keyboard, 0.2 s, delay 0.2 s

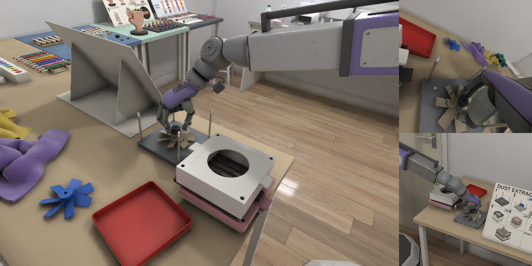R -49 396 577, 2 100 -1, -98 1 -20, 31, tips 15 24 122, 24 69 123, 6 70 123, -8 30 70, -17 31 62. Base. Camera 1216, 3 58 81, 100 -5 0

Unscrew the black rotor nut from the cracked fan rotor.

> e19 ring 0 1 2
